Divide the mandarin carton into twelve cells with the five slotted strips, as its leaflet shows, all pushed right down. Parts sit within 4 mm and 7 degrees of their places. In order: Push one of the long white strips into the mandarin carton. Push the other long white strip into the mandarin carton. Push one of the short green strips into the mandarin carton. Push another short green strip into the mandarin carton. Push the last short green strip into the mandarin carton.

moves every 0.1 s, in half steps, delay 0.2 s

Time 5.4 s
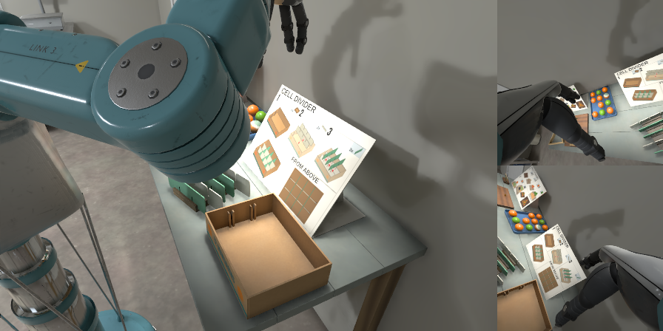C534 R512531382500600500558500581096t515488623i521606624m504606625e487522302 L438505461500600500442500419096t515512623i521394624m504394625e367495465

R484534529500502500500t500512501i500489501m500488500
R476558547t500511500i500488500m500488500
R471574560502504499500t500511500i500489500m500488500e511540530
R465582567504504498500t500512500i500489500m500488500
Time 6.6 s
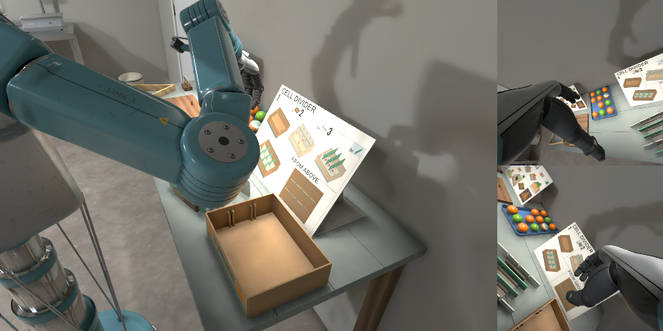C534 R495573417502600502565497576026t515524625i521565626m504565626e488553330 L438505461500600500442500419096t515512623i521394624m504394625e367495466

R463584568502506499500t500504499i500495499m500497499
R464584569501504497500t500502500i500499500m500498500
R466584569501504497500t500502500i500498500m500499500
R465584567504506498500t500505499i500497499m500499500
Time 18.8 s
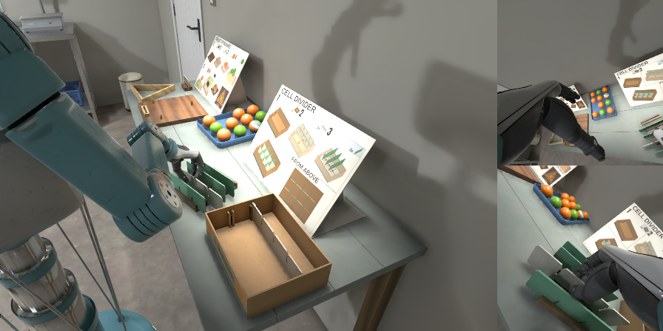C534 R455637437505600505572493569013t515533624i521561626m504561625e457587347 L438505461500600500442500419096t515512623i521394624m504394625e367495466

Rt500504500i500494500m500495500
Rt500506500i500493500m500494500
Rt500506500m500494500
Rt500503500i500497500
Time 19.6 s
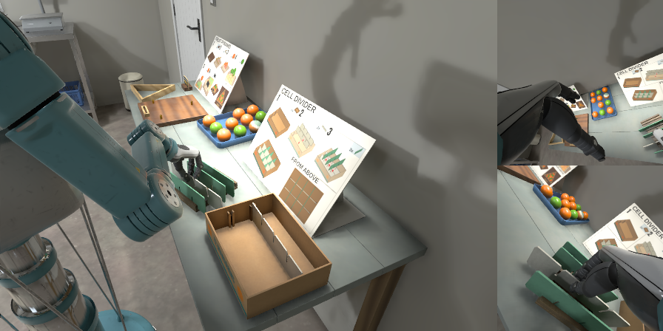C534 R455637437505600505572493569000t515538625i521552626m504553626e457587347 L438505461500600500442500419096t515512623i521394624m504394625e367495466

R500492500i499493498
R499478498
R504456494i499492497
R512438486e526486494
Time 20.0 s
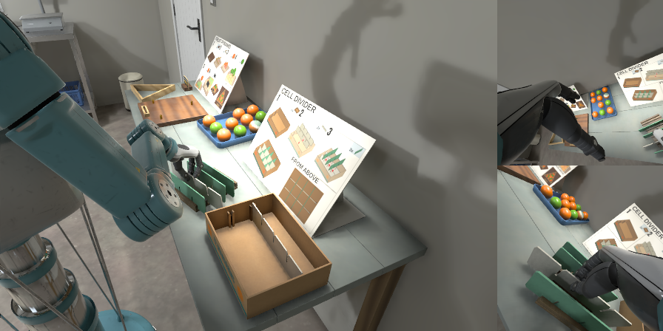C534 R455635437504600505572493569000t515539624i521552626m504553625e457587347 L438505461500600500442500419096t515512623i521394624m504394625e367495466

R523428471e537480480
R537426450499502498500e542476461
R551440431499508498500e542472441
R559460419500512500500
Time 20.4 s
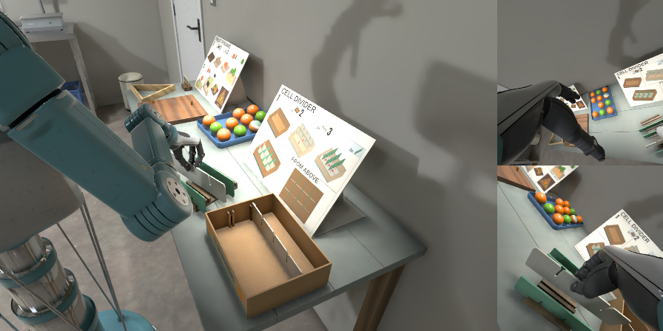C534 R460621431505600505572493569000t515539624i521552626m504553625e464583342 L438505462500600500442500419096t515512623i521394624m504394625e367495466

R563480413498516501500
R564494410498518501500
R566500409498520501500
R566502409500520500500e528442417
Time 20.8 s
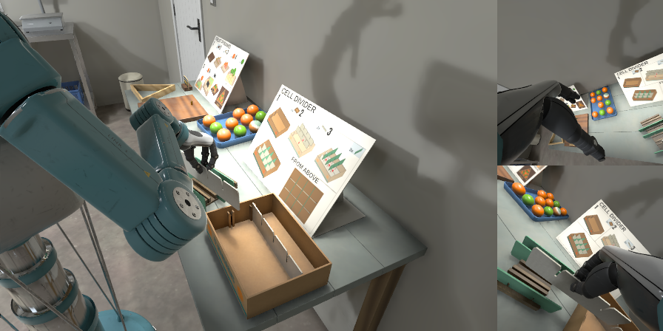C534 R472615413505600504579493561000t515539624i521552626m504553625e471576325 L438505461500600500442500419096t515512623i521394624m504394625e367495466

R567502411500520500500e527432419
R567504411500518500500e525422425
R565504412497518499500e523416432
R561504413497516499500e526404443
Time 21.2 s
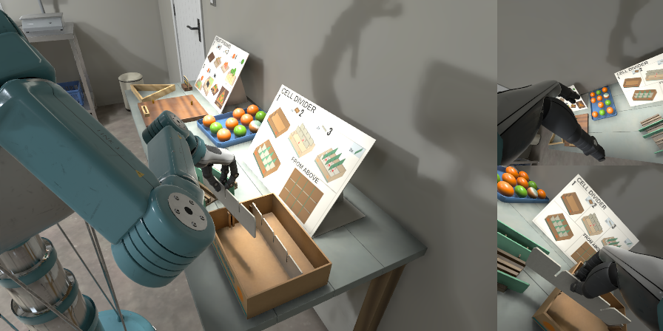C534 R486616394506600504587493549000t515539624i521552626m504553625e476562308 L438505461500600500442500419096t515512623i521394624m504394625e367495466

R553502426500512500500e522406458
R540500446500508500500e518424475
R524500468
hold
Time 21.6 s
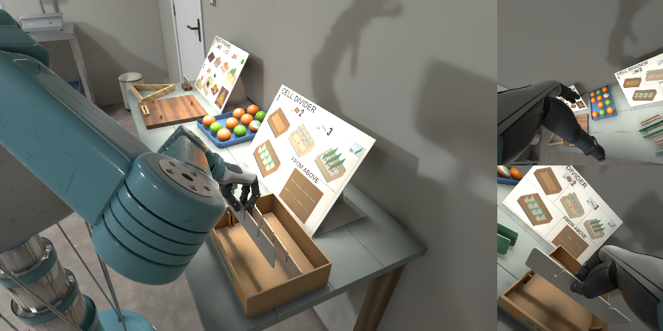C534 R497616379506600503591493541000t515539624i521552626m504553625e481543299 L438505461500600500442500419096t515512623i521394624m504394625e367495466

hold
R500500500
hold
R500502500
R501516497501504502500
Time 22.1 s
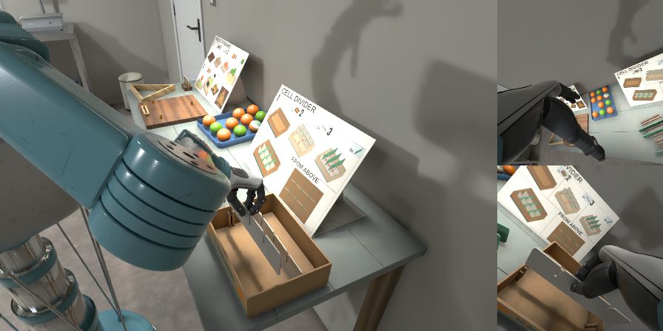C534 R498616377506600503591493541000t515539624i521552626m504553625e481541299 L438505461500600500442500419096t515512623i521394624m504394625e367495466

R501530497503508503500
R501536497503506503500
R500532500
R500530500
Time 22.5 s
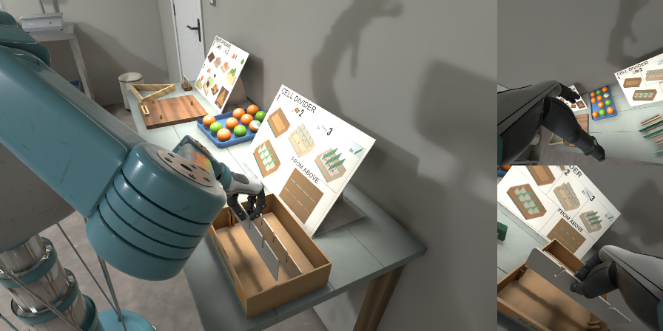C534 R499621377505600504593494537000t515539624i521552626m504553625e479545298 L438505461500600500442500419096t515512623i521394624m504394625e367495466

R500528500
R500518500
R500506500
hold
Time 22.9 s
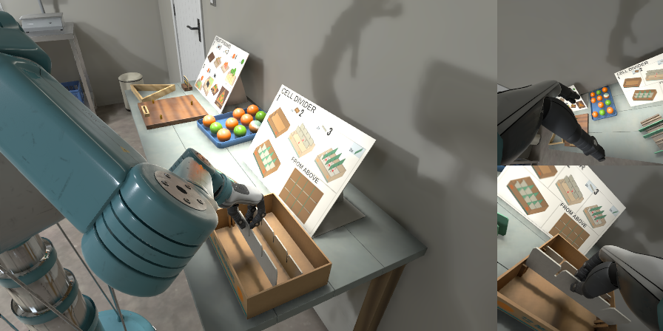C534 R499627377505600504593494537000t515539624i521552626m504553625e477550298 L438505461500600500442500419096t515512623i521394624m504394625e367495466

Rt502511497i500493498m500498500
hold
R500508500
R500522500
R500536500
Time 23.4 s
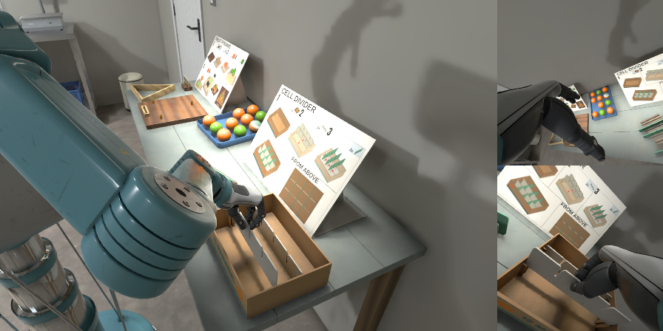C534 R499627377505600504593494537000t515539625i522552626m504554626e477550298 L438505461500600500442500419096t515512623i521394624m504394625e367495466

R500544500501500502500
R501542502
R501534502
R500522500
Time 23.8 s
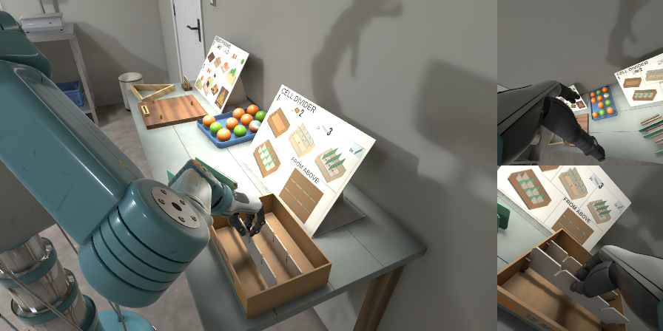C534 R499634377504600504593495537000t515539625i522552626m504554626e474556299 L438505461500600500442500419096t515512623i521394624m504394625e367495466

R500510500
hold
hold
Rt501508497i499495498
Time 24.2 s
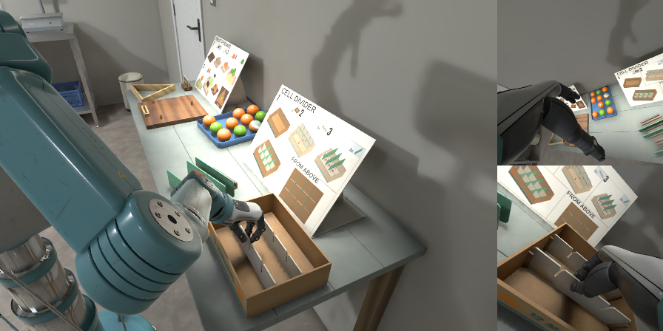C534 R499638377504600505593495537000t515539625i522552626m504554626e473558300 L438505461500600500442500419096t515512623i521394624m504394625e367495466

Rt500503499i500498499m500499499
Rt500499500i500501500m500501500
Rt500499500i500501500m500502500
Rt500498500i500502500m500502500
Rt500498500i500502500m500503500
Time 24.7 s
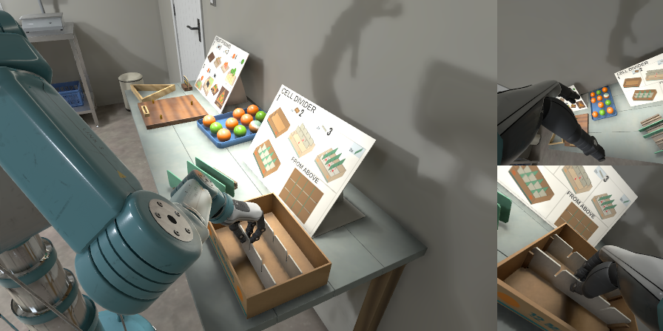C534 R499638377504600505593495537002t515538625i522553626m504555626e473558300 L438505461500600500442500419096t515512623i521394624m504394625e367495466

Rt500494500i500508501m500505500
R500500500i500508500m500506500
Rt500497499i499506499
hold
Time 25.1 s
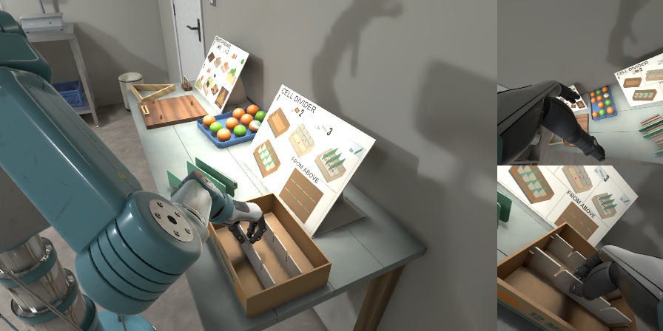C534 R499638377504600505593495537012t515533625i522559627m504559626e473558300 L438505461500600500442500419096t515512623i521394624m504394625e367495466

hold
Ri500499500m500500499
R500498500i500499500
R500486500
R500472504
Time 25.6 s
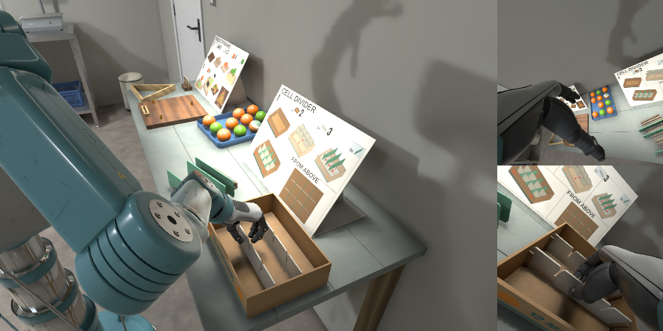C534 R499638377504600505593495537014t515532624i521561625m504561625e473558300 L438505461500600500442500419096t515512623i521394624m504394625e367495466

R494454516500498500500
R487442531500496500500
R478442557500492500500
R471452580499486498500
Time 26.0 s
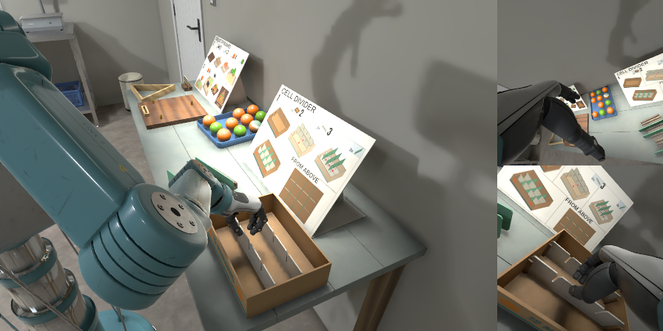C534 R497629380504600505592495538014t515532624i521561625m504562625e475555300 L438505461500600500442500419096t515512623i521394624m504394625e367495466

R462468596499484498500e497558564
R460482601499484498500
R461492603499482498500
R461498603500482500500
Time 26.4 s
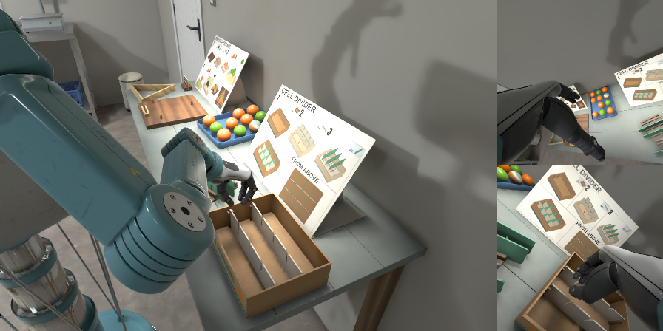C534 R490622399505600505588494548014t515532624i521561625m504562625e475566312 L438505461500600500442500419096t515512623i521394624m504394625e367495466

R458500602500482500500
R458500602499482498500
R460502601499482498500
R460506601502482499500e484520591
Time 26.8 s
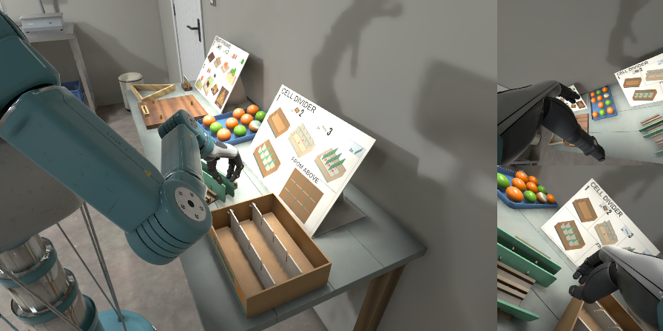C534 R482622421505600504581494559014t515532624i521561625m504562625e471577331 L438505461500600500442500419096t515512623i521394624m504394625e367495466

R461512599502484499500e480514587
R464520591502488499500e475510580
R475528565500492500500e476508556
R484532535500496500500
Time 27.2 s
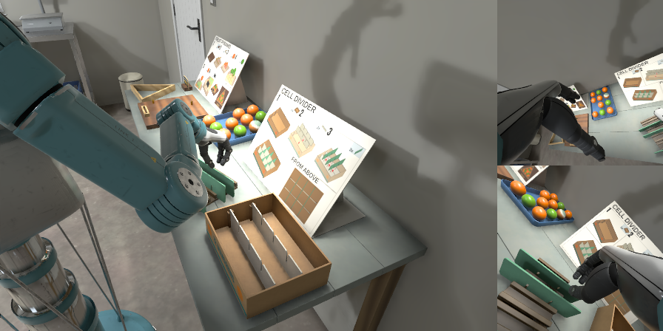C534 R474624441505600505573493568014t515532624i521561625m504562625e467580350 L438505461500600500442500419096t515512623i521394624m504394625e367495465

R495520513502498499500
R499508503
hold
hold
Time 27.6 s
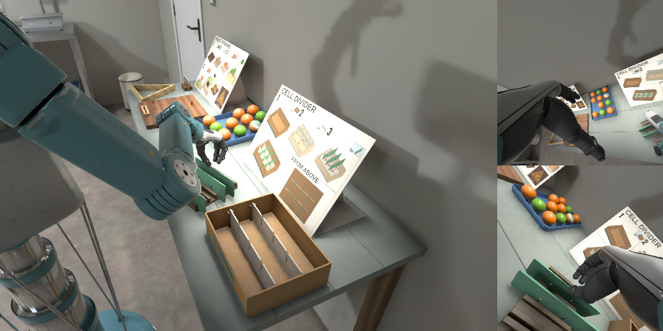C534 R472629446505600505572493569014t515532624i521561625m504562625e464581354 L438505461500600500442500419096t515512623i521394624m504394625e367495466

hold
R501514502
R501530502
R500534500
R502530499
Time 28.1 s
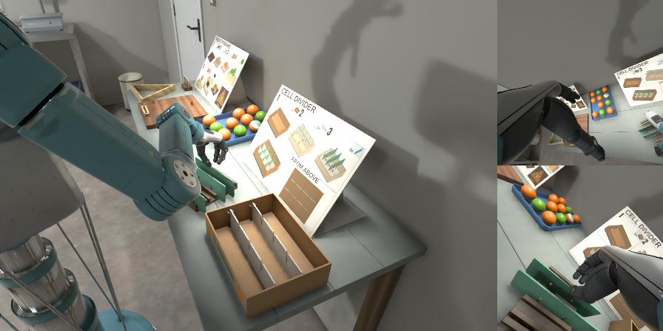C534 R472631446505600505572493569014t515532624i521561625m504562625e463582354 L438505461500600500442500419096t515512623i521394624m504394625e367495466

R500526500
R500522500
R499514498
hold
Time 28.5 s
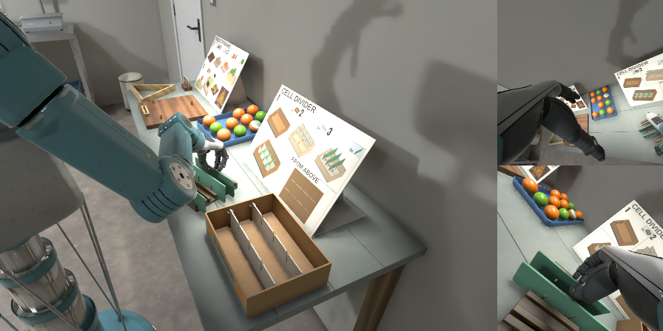C534 R473637446505600505572493569014t515532624i521561625m504562625e461583354 L438505461500600500442500419096t515512623i521394624m504394625e367495466

hold
hold
Rt500503501i500495500m500496501
hold
Rt500504500i500494500m500495500
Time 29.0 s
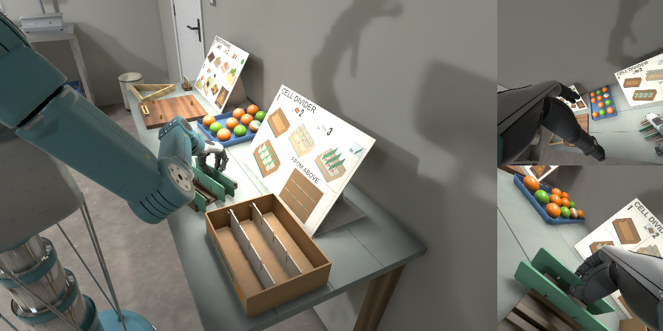C534 R472638446505600505572493569014t515532624i521561625m504561625e461583354 L438505461500600500442500419096t515512623i521394624m504394625e367495466

Rt500506500i500494500m500494500
Ri500494500m500494500
Rt500505500m500494500
R500492500t500502499i500497499m500499499
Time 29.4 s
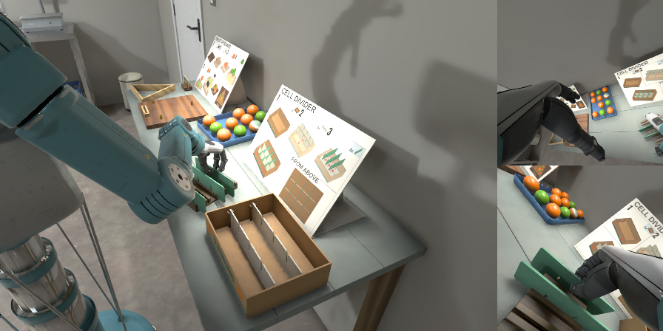C534 R472638446505600505572493569002t515537625i521554626m504555626e461583354 L438505461500600500442500419096t515512623i521394624m504394625e367495466

R502478499t501507497i500495497m500499498
R504456494t501511496i499493497m500498498
R509436485i499494497
R515428470500496500500e538478471
